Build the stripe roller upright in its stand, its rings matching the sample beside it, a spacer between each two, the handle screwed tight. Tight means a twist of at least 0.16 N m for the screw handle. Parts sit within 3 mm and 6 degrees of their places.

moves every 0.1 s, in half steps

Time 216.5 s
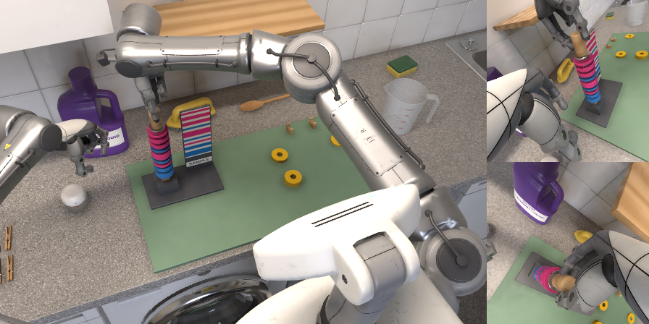C552 R453689436518589458479546587026t515529634i526570635m506572635r489546560e535629403 L422703410525597492468500405023t515477622i517422624m507452580r489456571e388661303

Rt500518495i498491498
Rt500518495
Rt500517495m500492497
Rt500516495
R507498494t500516496i499491498
Rt500516496i499492498
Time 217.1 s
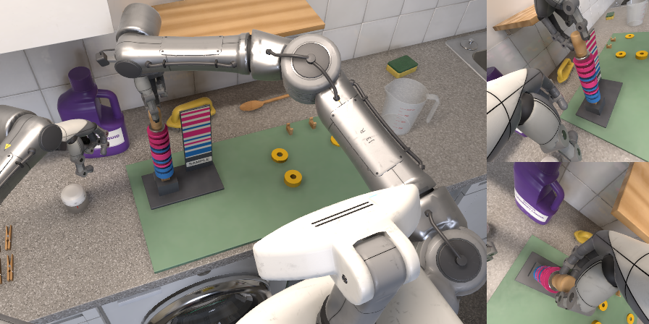C552 R453689435519589458479546586026t515529634i526571636m506572635r489546560e535629403 L422704410525597492468500405023t515477622i517422624m507452580r489456571e388661303

Rt500517495i499491497
Rt500517495
Rt500516495
Rt500513497i499494499m500494498
Rt500504499i499498499m500498499
R505498498498494499500t500499500i500501500m500501500
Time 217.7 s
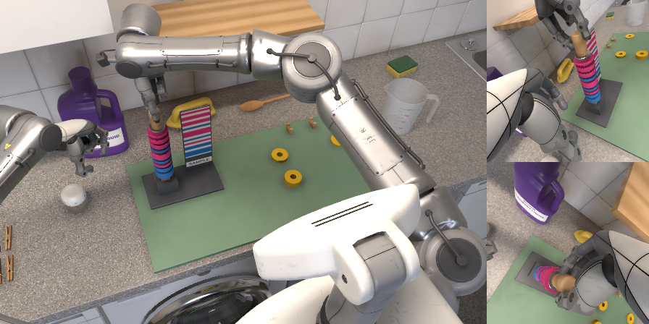C552 R453689435519589458478546586027t515528634i526571635m507572635r489546560e535628403 L422703410525597492468500405023t515477622i517422624m507452580r489456571e388661303

R503498495498454499500
R497498492498412499500t500499500m500501500
R498498490499390502500i500501500m500502500e493526510
R498498490499386502500t500498500i500502500m500502500e495524506
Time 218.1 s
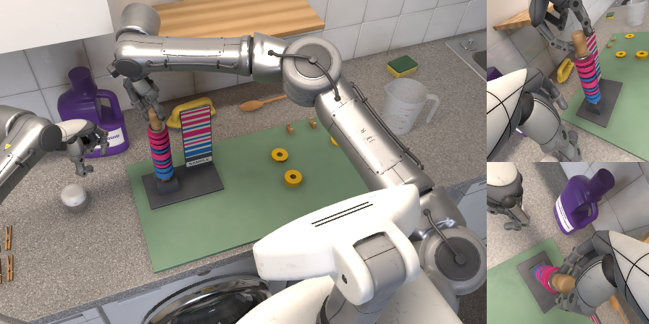C552 R453689435538588473438546563030t515526634i527573635m507574635r489546560e535632404 L422704410525597492468500405023t515477622i517422624m507452580r489456571e388661303

R501498489500384500500e493526506
R503500488500386500500t500499500e493528506
R506500487497386501500t500501500e493528506
R510498489498386499500t500501500e491528505
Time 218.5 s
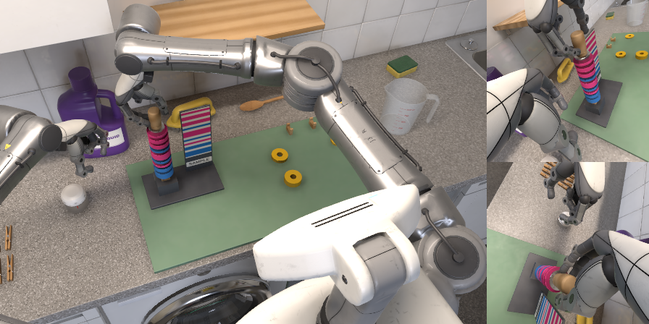C552 R453689434544588515413546486033t514526634i527574635m507575635r489546560e536636406 L422703410525597492468500405023t515477622i517422624m507452580r489456571e388661303

R509496491500384500500r500500501e490526502
R511500490500384500500e488524501
R513498491498386499500i500501500r500499502e489522499
R514498493498386499500i499501500r500498505e487522499
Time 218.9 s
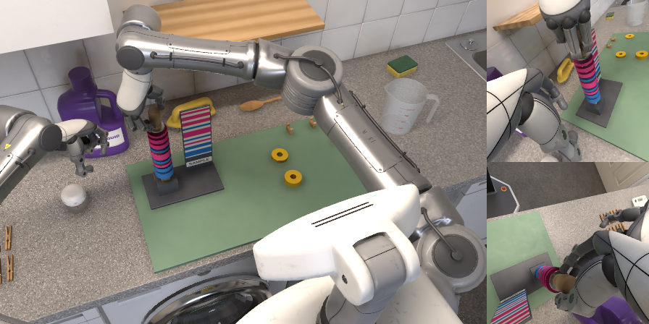C552 R453689434518588543453546425033t515526634i527575635m507575635r489546562e537639408 L422703410525597492468500405023t515477622i517422624m507452580r489456571e388661303

R513498495498386499500r500499506e486518496
R514500498500386500500m500501500r500499506e487518499
R513498500501386498500r500499505e486516496
R514498502501384498500e485514495
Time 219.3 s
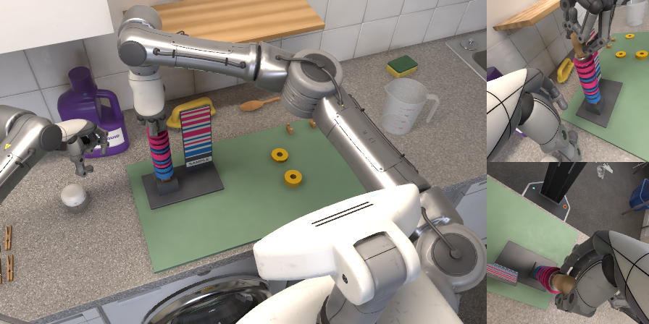C552 R454689434483588544516547413033t515526634i526575635m507576635r489544569e537642409 L422703410525597492468500405023t515477622i517422624m507452580r489456571e388661303

R512498503501386498500e486512493
R512500503501394498500t500501500i500498500m500499500r500500502e485510495
R508500502501432498500t501504500i500495500m500496500r500500501
hold
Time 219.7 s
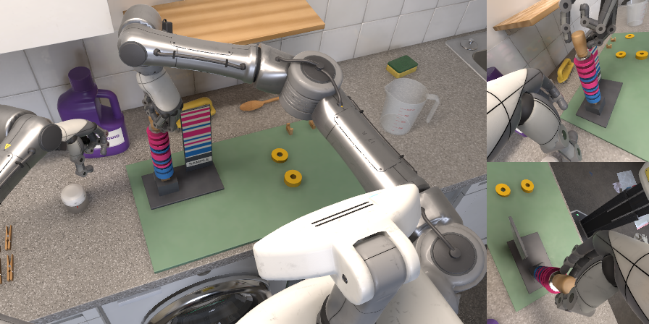C552 R454689434459588523569546444031t515527634i526573635m507575635r489543571e537644410 L422703410525597492468500405023t515477622i517422624m507452580r489456571e388661303

R504498497t500499500m500496500
R504498497501510498500t501512497i499494498m500496498r500500499
R503498495500548500500t502526492i498488496m500490496r500500497
R499498493500590500500t503533488i498485495m500487494r500500497
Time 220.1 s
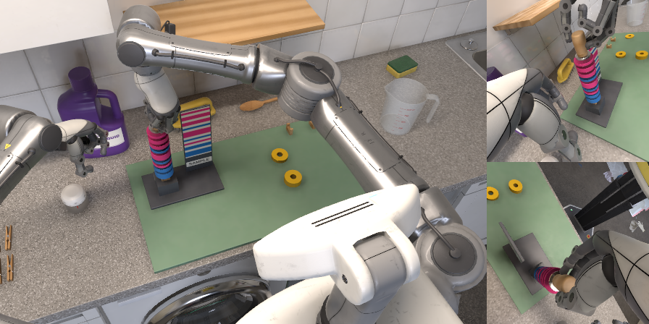C552 R454689434466589531555546431026t515529634i526570635m507573635r489544569e536644409 L422704410525597492468500405023t515477622i517422624m507452580r489456571e388661303

R497498492500612500500t503531489r500500497e491494491
R494498493502616501500t502523493i498489497m499488496r500500497
R495498497502614501500t501521494i498490497m499489496r500500497
R494498499501614503500t502522493r500501497e496490494
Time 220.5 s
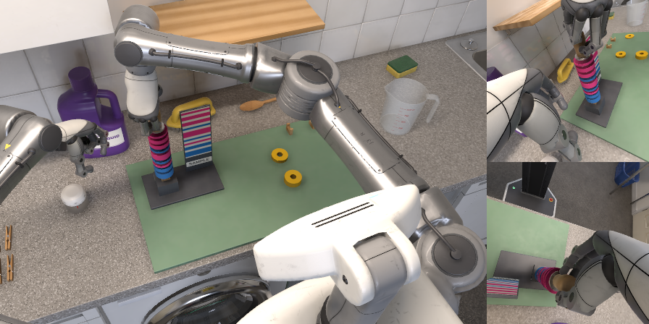C552 R453689434497589546495546411025t515530634i526570635m506573635r489544566e535642408 L422703409525597492468500405023t515477622i517422624m507452580r489456571e388661303

R495498502503614504500t501517495i499492498m500491497r500501497
R496498503504614502500t501518495r500501497
R496498503502614501500t501520494i498491497m500490496r500501497e495488491
R497498505502614501500t501521494i498490497
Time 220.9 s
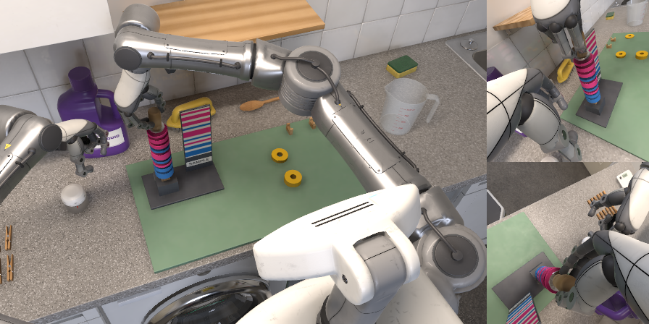C552 R453689434532588534430546445026t515529634i526570635m507573635r489545562e535639407 L422704410525597492468500405023t515477622i517422624m507452580r489456571e388661303

R500498509502614501500t501521494m500490497r500501498
R503498508502614501500t501522493m500489496r500501499e493484490
R505498509503614499500t501522493
R507498508503614499500t501522493
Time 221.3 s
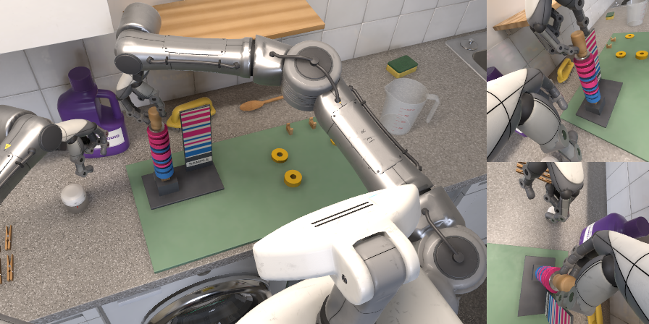C552 R453689435546588493415546525026t515529634i526570635m507573634r489546560e536635406 L422704410525597492468500405023t515477622i517422624m507452580r489456571e388661303

R510498507503614499500t501522493e491484487
R512498508503614499500t501522493e488480483
R513498506501614498500t501522493e483486483
R514498504501608498500t500515496i499493498m500492498e483492485
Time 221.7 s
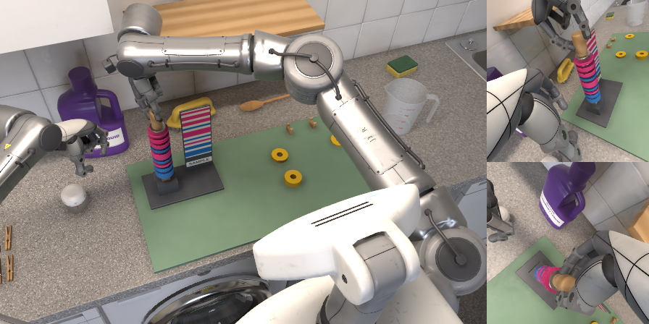C552 R453689435526589462462546580026t515529634i526570635m507573634r489546560e536630404 L422703410525597492468500405023t515477622i517422624m507452580r489456571e388661303

R511498501501568498500t500515496
R505498498501526498500t500515496
R505498498t500515496
R505498498498500499500t500515496
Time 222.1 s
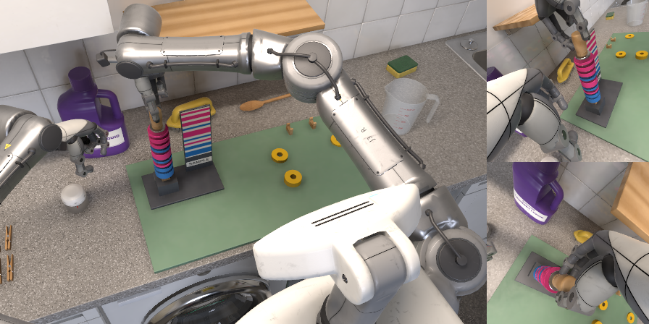C552 R453689435518589458479545587026t515529634i526570635m507573635r489546560e535628403 L422704410525597492468500405023t515477622i517422624m507452580r489456571e388661303

Rt500511497i499495499m500494498
Rt500504499i500498499m500498499
R504498495500492500500t500499500i500501500m500501500
R501498494500454500500
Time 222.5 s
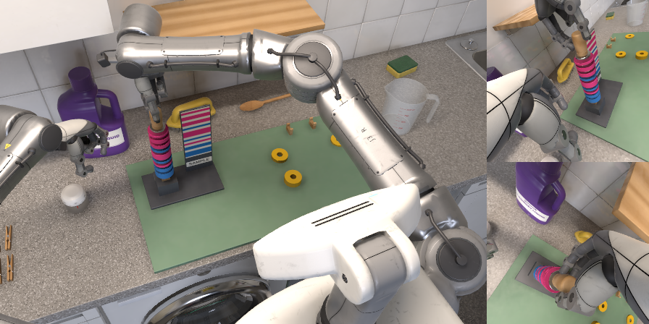C552 R453689435521589459474546585028t515528634i527572635m507574635r489546560e535629403 L422703410525597492468500405023t515477622i517422624m507452580r489456571e388661303

R497498492498412499500t500499500i500501500m500501500
R497498492498390499500m500501500e491528505
R498500490499384502500t500499500i500501500m500502500
R501498487499384502500t500499500
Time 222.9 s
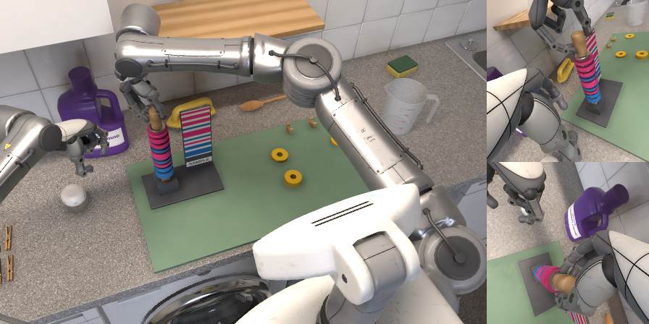C552 R453689435543588481426546549031t515527634i527573635m507575635r489546560e536633405 L422704410525597492468500405023t515477622i517422624m507452580r489456571e388661303

R503498488500384500500m500501500e492526503
R507498490500386500500m500499500e488522501
R508498488498386499500e491524500
R510498489498386499500e490526502
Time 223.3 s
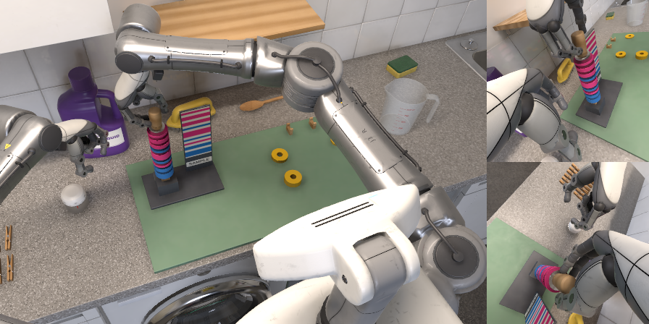C552 R453689434543588520415546477032t515526634i527574635m507575635r489546560e536636407 L422703410525597492468500405023t515477622i517422624m507452580r489456571e388661303

R511500490498386499500e488526501
R512500493500384500500e488524501
R514500493500386500500i500501500r500499503e487520500
R513498495498386499500r500498504e486520496
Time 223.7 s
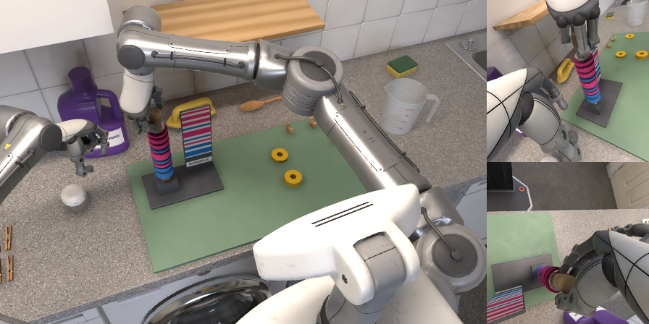C552 R453689434508588546469546417032t515526634i527574635m507575635r489546562e537640409 L423704410525597492468500405023t515477622i517422624m507452580r489456571e388661303

R515498496499386497500r500499503e485518495
R514500498501384498500i499501500m500501500r500499504e484516497
R513498501501386498500r500499505e487512494
R512498503499386497500e486512491
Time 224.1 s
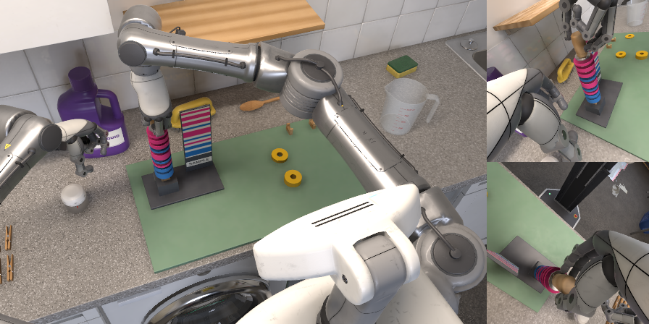C552 R454689434471588537542547422033t515526634i526575635m507576635r489544568e537643409 L422703410525597492468500405023t515477622i517422624m507452580r489456571e388661303

R512500503499394497500t500501500i500499500m500499500r500499505e486512493
R508500502501434498500t501504500i500496500m500496500r500500503
R505498498501476498500t500499500
Rt500499500i500496500m500496500
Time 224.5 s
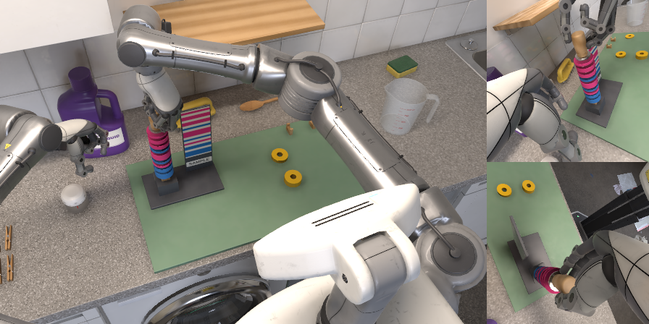C552 R454689434459589522570546445030t515526634i526572635m507573635r489543571e536644409 L422704410525597492468500405023t515477622i517422624m507452580r489456571e388661303

R504498497500510500500t501510498i499497499m500497499r500500499
R503498495502550501500t502525493i499491497m499491496r500500497
R499498493502590501500t504537486i498485494m499485493
R497498492500610500500t503533487i498485495r500500497e491494491
